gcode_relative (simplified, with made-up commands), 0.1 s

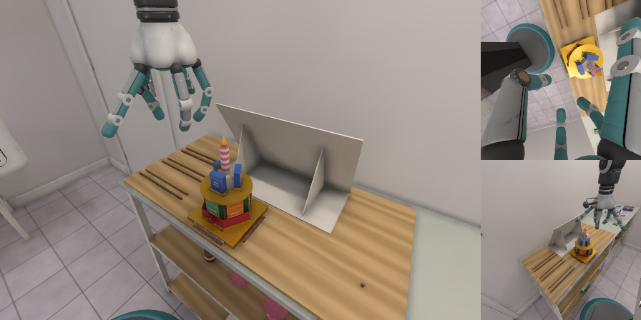R 371 -161 345, 0 2 -100, 17 -99 -2, 60, tips 0 -38 146, 113 -37 129, 22 31 146, -22 31 147, -113 -36 129. Base. Camera 107 -462 497, 71 44 -55, 52 -86 -2

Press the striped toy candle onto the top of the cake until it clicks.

M2
